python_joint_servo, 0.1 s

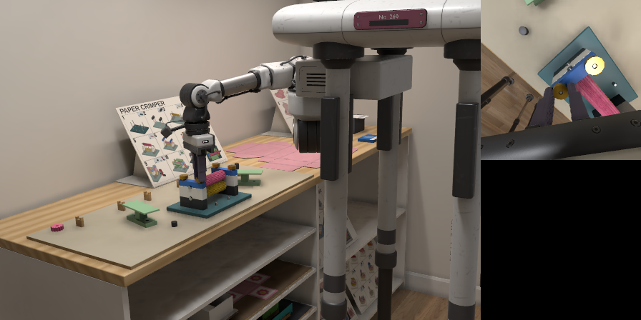R joints 62 107 -83 133 -72 83 11, 577 45 979, 0 0 -100, 88 -48 0, 22. Torso joints 643. Base. Camera -386 1198 1381, 57 -79 -23, -82 -57 -4
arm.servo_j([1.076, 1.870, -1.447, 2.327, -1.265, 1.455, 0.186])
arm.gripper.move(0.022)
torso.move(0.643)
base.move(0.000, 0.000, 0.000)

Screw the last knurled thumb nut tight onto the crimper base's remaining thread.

arm.servo_j([1.073, 1.900, -1.460, 2.324, -1.250, 1.435, 0.374])
arm.gripper.move(0.000)
